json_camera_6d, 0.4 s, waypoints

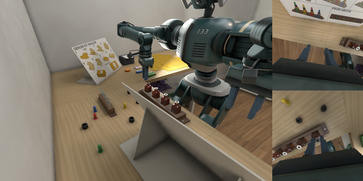R 54 -79 814, 3 87 50, -27 -47 84, 18. L 305 55 405, 4 87 49, -49 -41 77, 47. Base. Camera 454, -4 -87 -49
{"right": {"position": [0.054, -0.079, 0.814], "rotation": [-0.961, 0.162, -0.222, -0.273, -0.470, 0.839], "gripper": 0.018}, "left": {"position": [0.305, 0.055, 0.405], "rotation": [-0.869, 0.270, -0.416, -0.494, -0.408, 0.768], "gripper": 0.047}, "base": [0.000, 0.000, 0.000]}

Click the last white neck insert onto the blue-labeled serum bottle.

{"right": {"position": [0.070, -0.068, 0.813], "rotation": [-0.953, 0.177, -0.246, -0.301, -0.458, 0.837], "gripper": 0.010}, "left": {"position": [0.305, 0.055, 0.405], "rotation": [-0.871, 0.267, -0.412, -0.489, -0.414, 0.768], "gripper": 0.047}, "base": [-0.001, 0.000, 0.000]}
